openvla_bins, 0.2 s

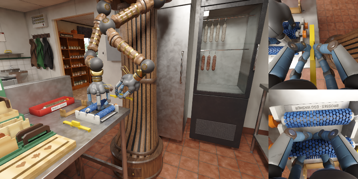R -224 123 902, 1 97 24, -97 6 -22, 9, tips 0 -17 175, 14 -1 174, 0 11 175, -11 0 174. L -99 31 953, -62 58 52, -9 -72 69, 9, tips 0 12 176, 15 -6 175, 5 -16 174, -10 3 175. Base. Camera 390, -3 -96 -26

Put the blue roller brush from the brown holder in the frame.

128 136 130 128 128 128 0 128 128 128 128 128 128 128 128 128 128 128 128 128 128 128 128 128 128 0 128 128 129 128 128 128 128 128 128 128 128 128 128 128 128
